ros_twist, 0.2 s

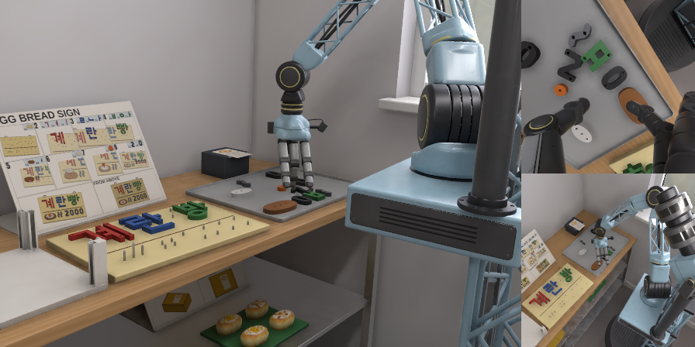R 561 -195 81, 0 -1 -100, -68 73 0, 62, tips 0 -44 176, 30 123 159, 0 42 178, -30 123 158. Camera -266 1140 490, 55 -80 -25, -82 -58 3

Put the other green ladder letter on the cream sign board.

twist: {linear: {x: -0.066, y: -0.116, z: -0.008}, angular: {x: 0.01, y: -0.01, z: 1.24}}
gripper: {position: 0.062}
thumb: {thumb_x: 0.000, thumb_y: 0.000, thumb_z: 0.000}
index: {index_x: 0.000, index_y: 0.000, index_z: 0.000}
middle: {middle_x: 0.000, middle_y: 0.000, middle_z: 0.000}
ring: {ring_x: 0.000, ring_y: 0.000, ring_z: 0.000}
